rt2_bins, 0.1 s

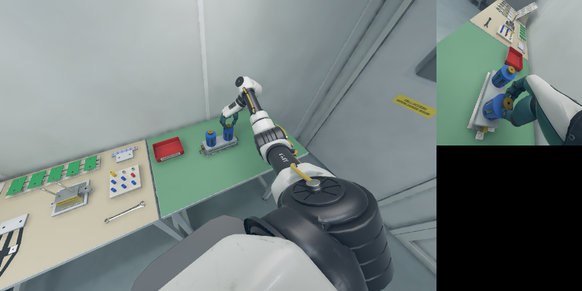R 523 -437 147, 1 0 -100, 39 92 0, 19, tips 14 30 124, 24 65 125, 6 63 125, -10 42 56, -22 42 51. Base. Head -34 50. Camera 57 -49 701, 53 -36 -77, -56 -83 0

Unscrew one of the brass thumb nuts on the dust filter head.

0 128 128 128 128 128 128 240 127 121 130 128 131 129 128 132 129 128 128 128 128 128 128 128 128 128 128 128
